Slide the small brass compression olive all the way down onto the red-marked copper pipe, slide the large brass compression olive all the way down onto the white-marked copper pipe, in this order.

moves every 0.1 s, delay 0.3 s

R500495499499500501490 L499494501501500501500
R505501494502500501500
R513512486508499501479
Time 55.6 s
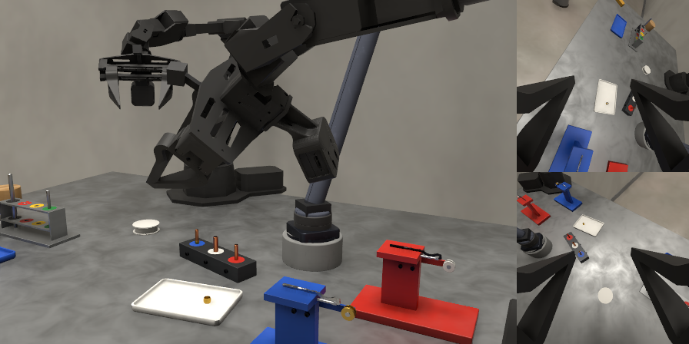C513 R449518465515564425402497479066 L477526369438565544525464590066

R525527477515498501500
R535540471521496503478 L498494501
R541552468522495505500
R543560467519493507487
R539562468515493508500
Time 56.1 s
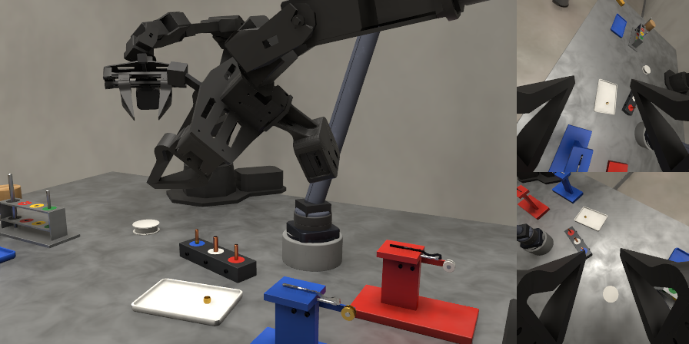C513 R453525461516572433402501478036 L477526369438566544525464590066

R535558470510494508500
R528548474506495506500
R523537479503497504500
R515523484501498503500
hold
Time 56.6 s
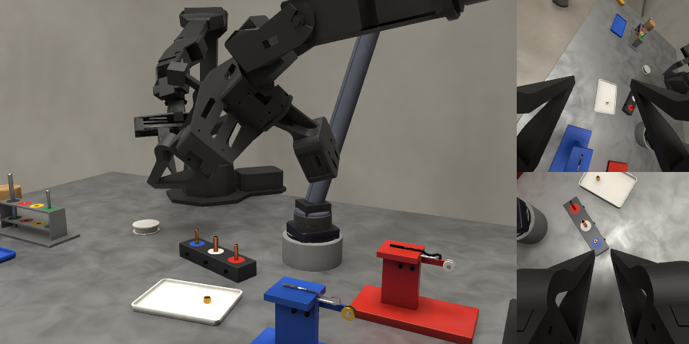C513 R471552450514589456404501471019 L477526369438566544526464590066

hold
hold
hold
hold
hold
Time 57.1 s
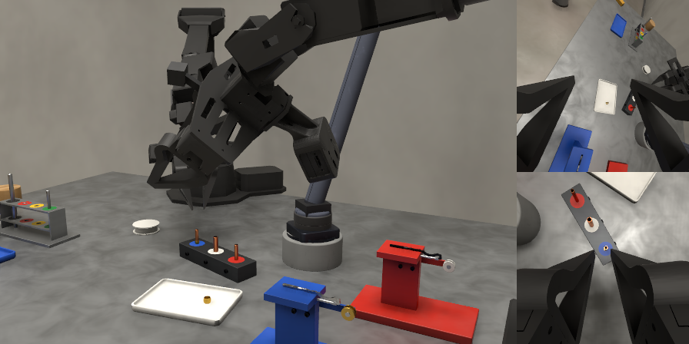C513 R475560447512591459405499469019 L477526369438565544526464590066

R499503489498500499500
R498513485498501498500
R497521487
R496524492
R497523497499501499500
R498522499
R499514499
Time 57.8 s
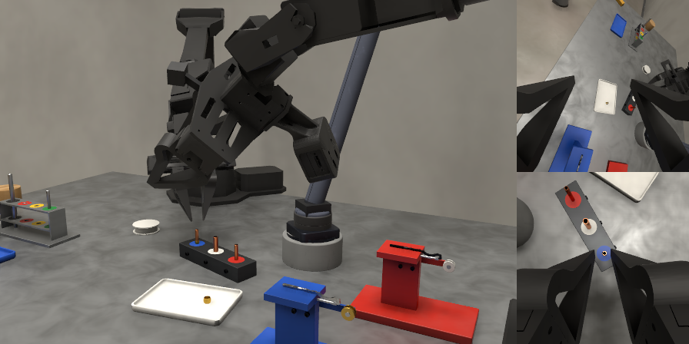C513 R475565444514590459405500469019 L477526369438565544526464590066

hold
hold
R499499498499501500500
hold
hold
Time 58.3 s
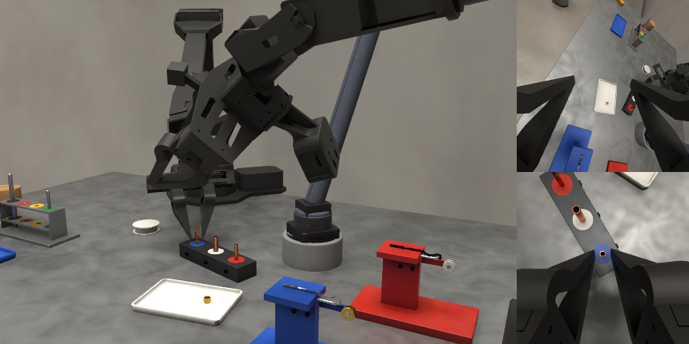C513 R474572444514590459405501470019 L477526369438565544526464590066

hold
R500500499
R500501499499501499494
R501502499
R501501499499500500500
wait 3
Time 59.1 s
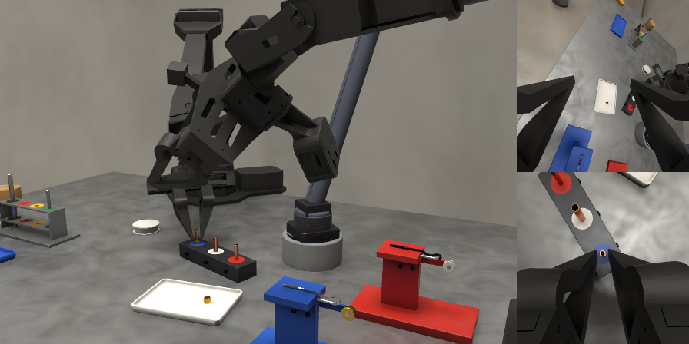C513 R474573445514590459405502470013 L477526369438565544526464590066

R501499499499500500487
hold
hold
hold
hold
hold
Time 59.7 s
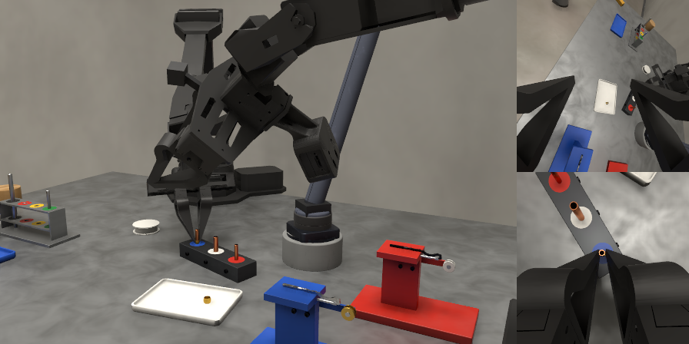C513 R474573445514590459404501470007 L477526369438565544526464590066

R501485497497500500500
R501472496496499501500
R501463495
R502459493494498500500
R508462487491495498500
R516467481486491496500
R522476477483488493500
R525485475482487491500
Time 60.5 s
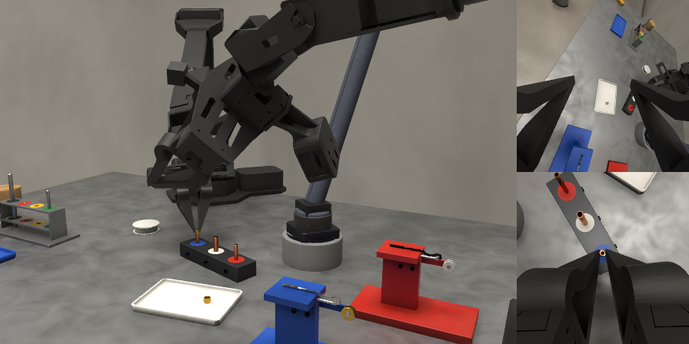C513 R474568445514590459405501470007 L477526369438565544525464590066

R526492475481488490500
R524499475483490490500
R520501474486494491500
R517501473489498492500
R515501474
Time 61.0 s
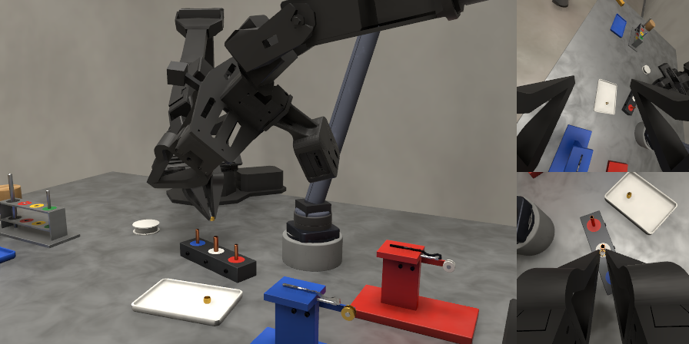C513 R483561438529580447413500452007 L477526369438565544525464590066

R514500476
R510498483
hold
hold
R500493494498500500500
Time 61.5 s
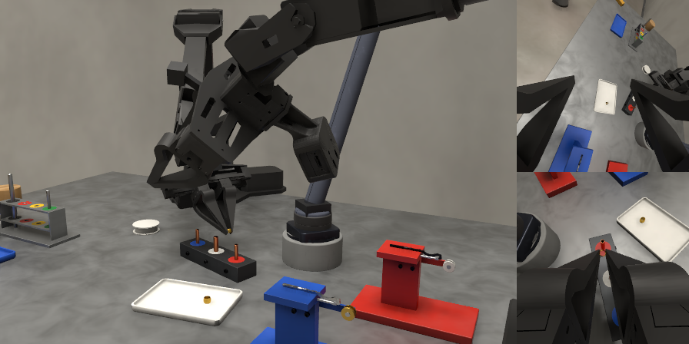C513 R489564430539570440416500446007 L477526369438565544525464590066

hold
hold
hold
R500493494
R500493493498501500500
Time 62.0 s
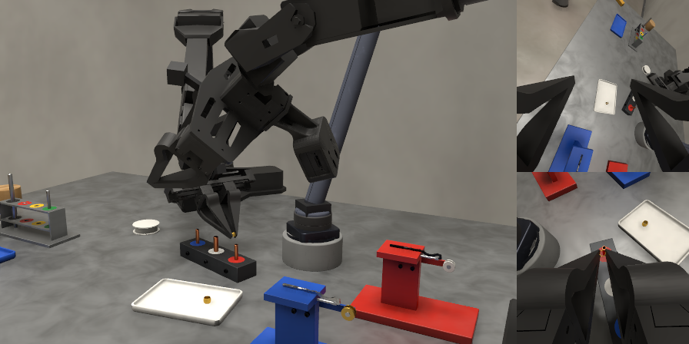C513 R491565428539569440416501446007 L477526369438565544525464590066

R501493493
R501495493
R502496493499500501500
R503497493
R503497492
R504497492
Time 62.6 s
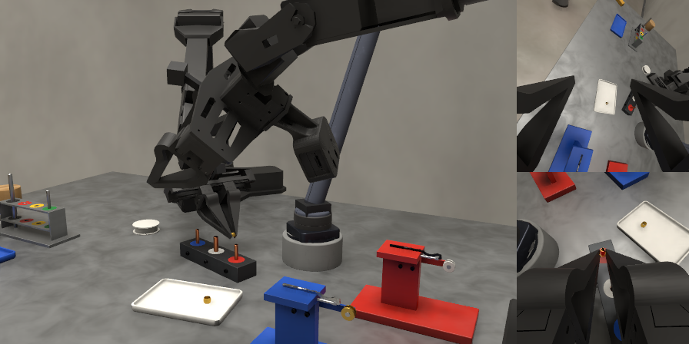C513 R491565428539569439415501447007 L477526369438565544525464590066

R503497493
R502496493
R502495493
hold
R502494493
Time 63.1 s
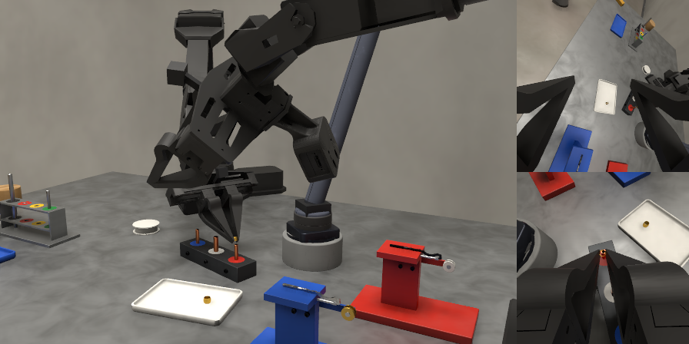C513 R491566427538570440416500446007 L477526369438565544525464590066

hold
hold
hold
hold
hold
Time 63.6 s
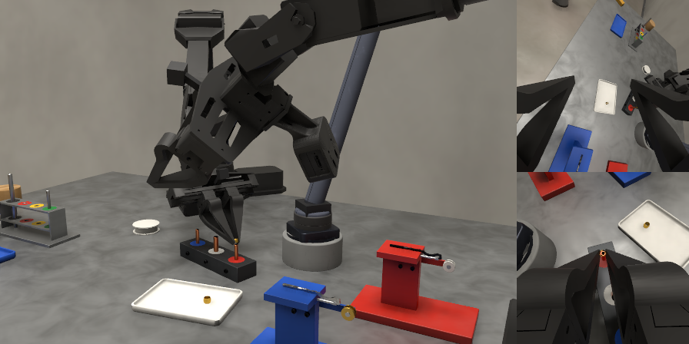C513 R492567426538570440416500446007 L477526369438565544525464590066

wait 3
R502495496502500502500
R503495497507500505500
R503496497511500507500
R502496497511498510500
R501496497511496511500
R501496498511496511500
R501495498511496511500
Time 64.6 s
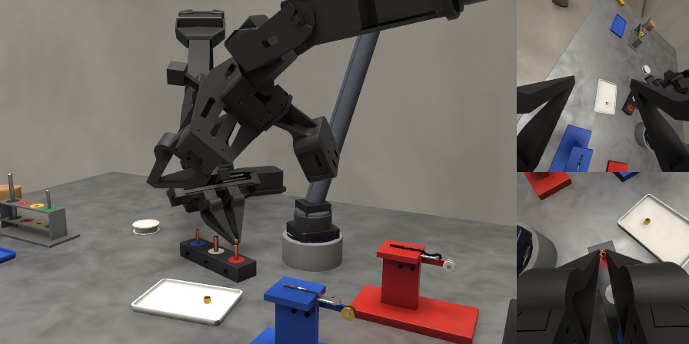C513 R492567426535575445414503449007 L477526369438565544525464590066

R501496497509497510500
R501497497
R501498497502498504500
hold
hold
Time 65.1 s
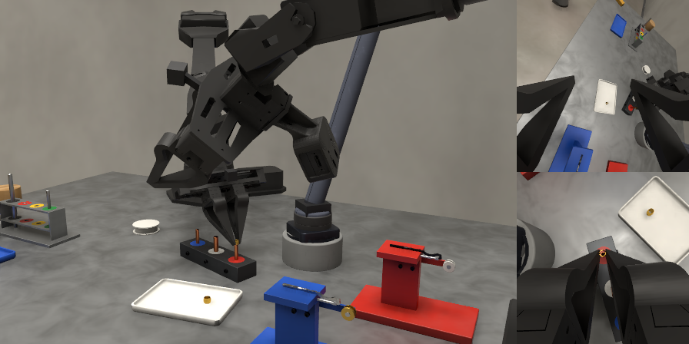C513 R492567426526588460414502449007 L477526369438565544525464590066

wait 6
R501482496496499499500
R501470496493499498500
R499468500488499495500
R498471504484500492500
R494480507481501489500
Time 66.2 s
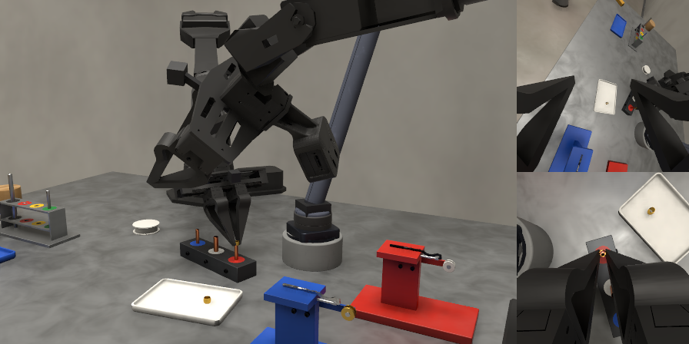C513 R492568426523590462415500447007 L477526369438565544525464590066

R492485507480502488500
R491485506481503488500
R492485503484505489500
R497490497
R502496491494504494500
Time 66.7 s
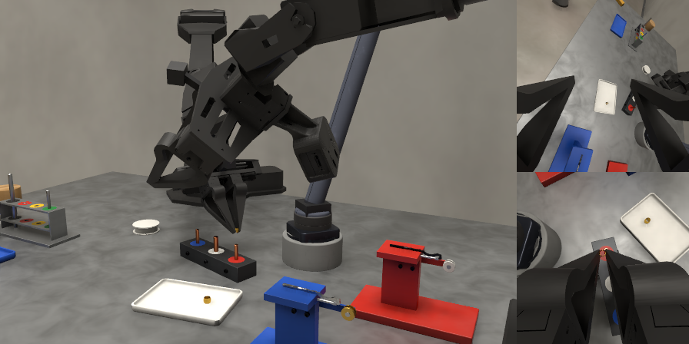C513 R491563429533580450418499443007 L477526369438565544525464590066

R504497490
hold
hold
hold
hold
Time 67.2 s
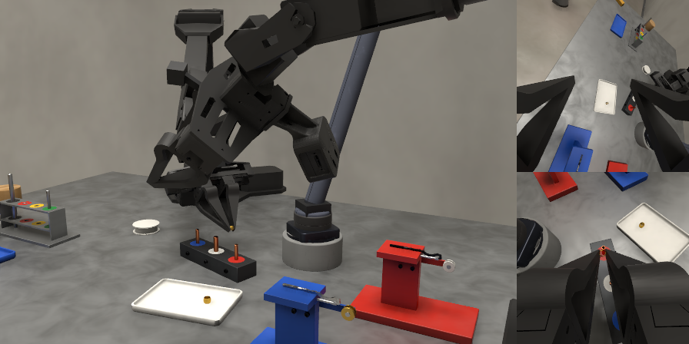C513 R490563429539570440416499446007 L477526369438565544525464590066

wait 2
R501494494498501500500
R501494493
R501495491
R502496491
R503497491
R504497491
R504497491
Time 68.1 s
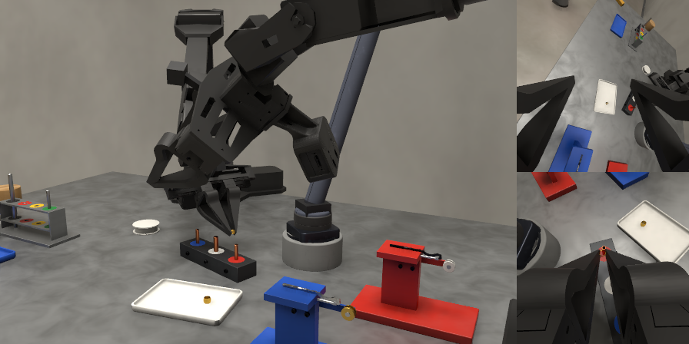C513 R490564429538570440415500447007 L477526369438565544525464590066

R503497492
R502497493
R502497493
R502496493
R502495493
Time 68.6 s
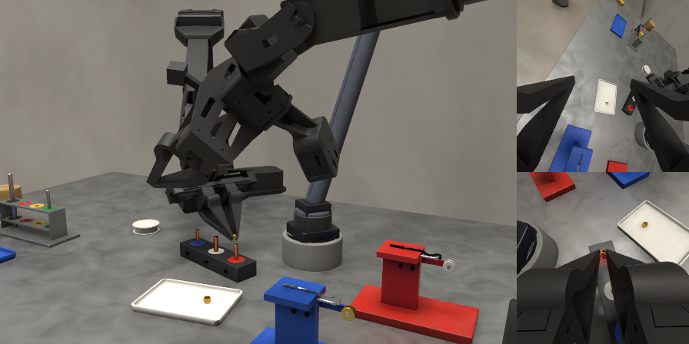C513 R491565427538570440415500447007 L477526369438565544525464590066

R502494493
R501494493
R501494493
hold
hold
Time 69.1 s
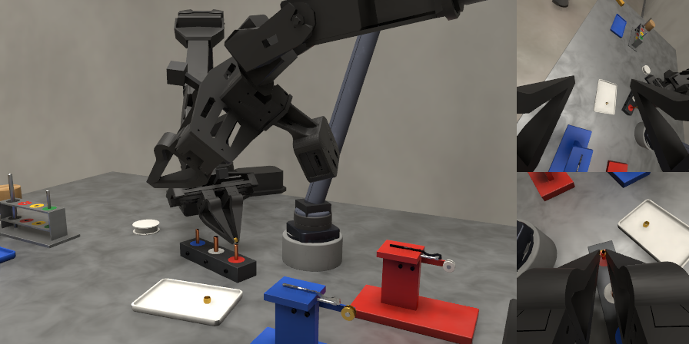C513 R491567426538570440415500447007 L477526369438565544525464590066

hold
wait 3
R502494496503500502500
R502494497507500505500
R502494497511499508500
R502495497511497511500
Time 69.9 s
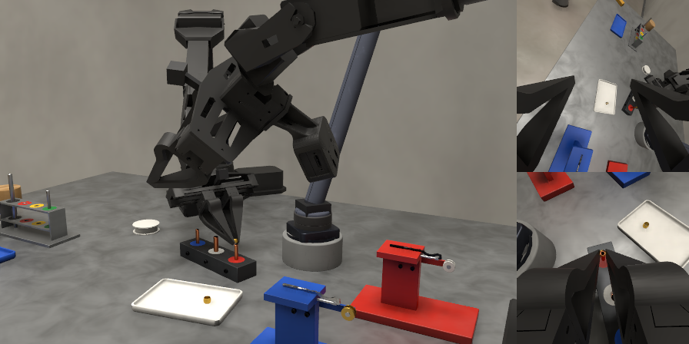C513 R492567426538570439415500447007 L477526369438565544525464590066

R501496496511496511500
R500496497511497511500
R499496496510497511500
R500496496509498510500
R500497496
